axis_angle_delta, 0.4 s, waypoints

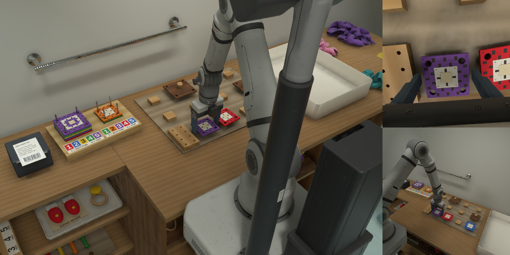R 505 -120 40, 5 0 -100, 0 -100 0, 90. Base. Camera -419 578 994, 63 -43 -64, -55 -83 2

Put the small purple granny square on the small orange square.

position: 0.0 0.0 0.0; rotation: -0.69 -0.73 0.03 0.1; gripper: 6.9
base: 0.0 0.0 0.0
